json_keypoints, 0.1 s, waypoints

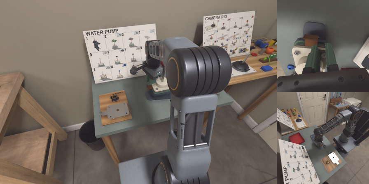R 500 -46 97, 0 0 -100, 95 32 0, 15. Base. Head -14 49. Camera 16 147 590, 64 -16 -75, -25 -97 0
{"arm": {"points": [500.3, -46.1, 217.2, 483.4, -51.3, 97.3, 516.6, -40.2, 97.2]}, "base": [0.0, 0.0, 0.000], "head": [-0.249, 0.848]}

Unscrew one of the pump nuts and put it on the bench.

{"arm": {"points": [511.0, -46.9, 217.9, 494.8, -39.3, 98.0, 526.7, -53.9, 97.9]}, "head": [-0.244, 0.847]}
